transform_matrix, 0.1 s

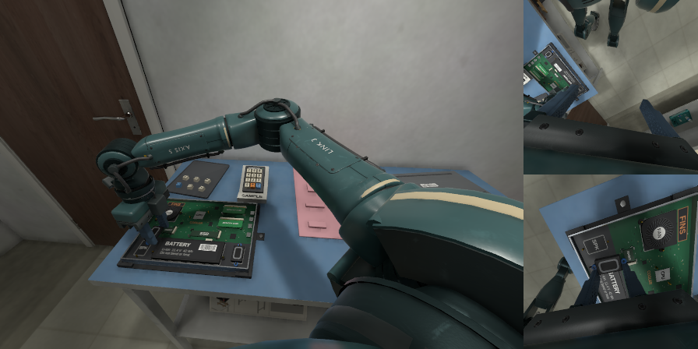R 491 -47 63, -2 1 -100, 66 -75 -2, 41. L 316 158 399, 0 0 -100, 0 100 0, 110. Base. Head -40 36. Camera 97 -56 449, 62 -52 -58, -64 -77 0
right matrix: 0.750 0.661 -0.022 0.491 0.662 -0.750 0.009 -0.047 -0.010 -0.021 -1.000 0.063; gripper: 0.041
left matrix: -1.000 0.000 0.001 0.316 0.000 1.000 0.000 0.158 -0.001 0.000 -1.000 0.399; gripper: 0.110
base: 0.000 0.000 0.000
head: -0.697 0.620

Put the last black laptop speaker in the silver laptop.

right matrix: 0.708 0.706 -0.017 0.502 0.706 -0.708 0.015 -0.020 -0.002 -0.022 -1.000 0.053; gripper: 0.030
left matrix: -1.000 0.000 0.000 0.316 0.000 1.000 -0.001 0.157 0.000 -0.001 -1.000 0.399
